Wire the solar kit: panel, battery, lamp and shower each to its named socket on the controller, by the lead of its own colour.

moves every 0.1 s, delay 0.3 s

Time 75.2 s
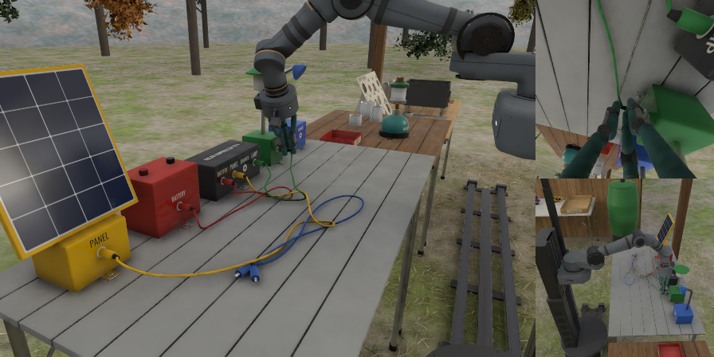C521 R518587528519592535419535454016e550488487

hold
R489501506
R485501508
R485500508
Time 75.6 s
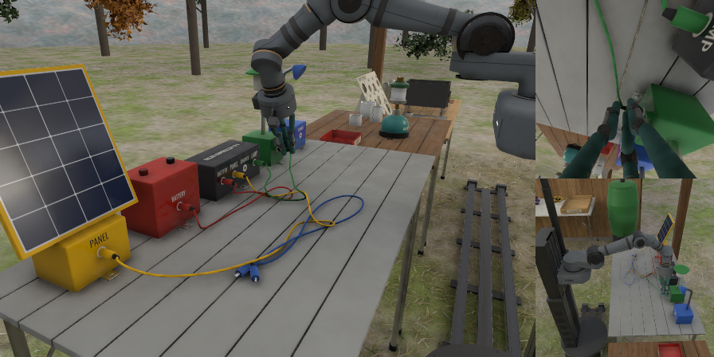C521 R517587528520592535419535454016e549489487

R487500506
hold
hold
R487500507
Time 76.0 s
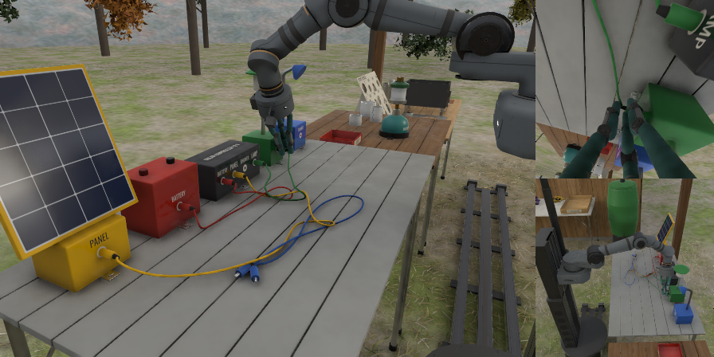C521 R516587528522592534419536454016e548491487

hold
R486500507
hold
hold
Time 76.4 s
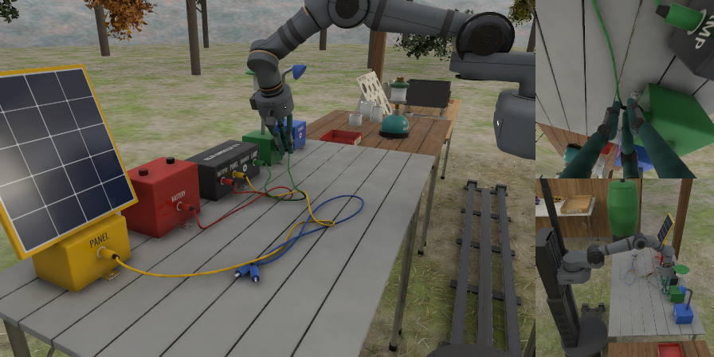C521 R516587528522592534419536455016e548492487

R494500503
R501500500
R503500499
hold
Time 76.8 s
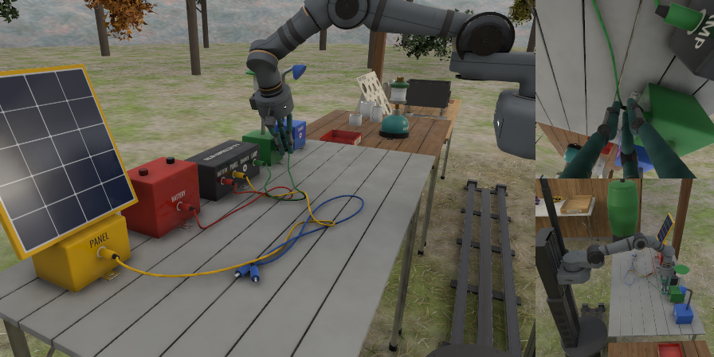C521 R516587528520592535419535454016e548491487

hold
R502500498500501499511
hold
R502500499500500500500
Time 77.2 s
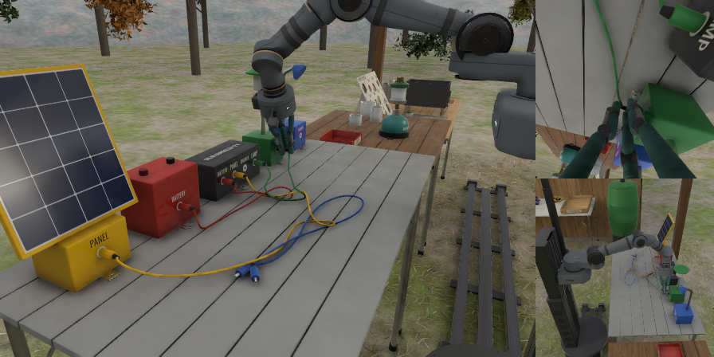C521 R516587528518592536419534453016e550488487

hold
R501498499
R506491493
R511485484500499500500
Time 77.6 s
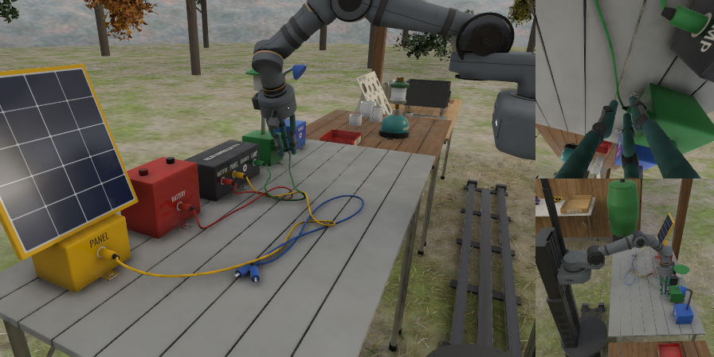C521 R517587528519592536419535453027e550488487

R511487467498491500500
R505494452497483501500
R496498442496477501500
R490500438495474500513
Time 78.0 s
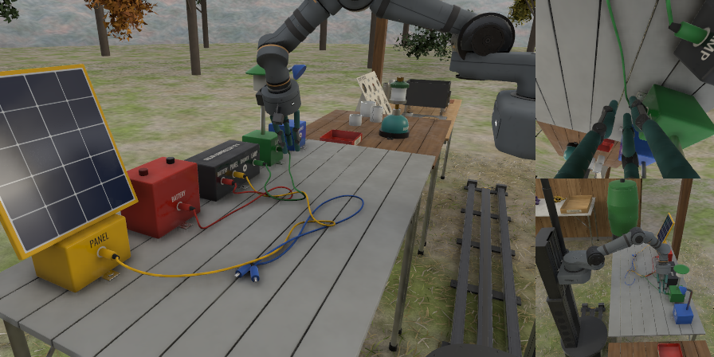C521 R520582518514592536423533445027e553479483

R487501437494473500500
R486501436494472500500
R487500437494472499500
R487500436494472498500
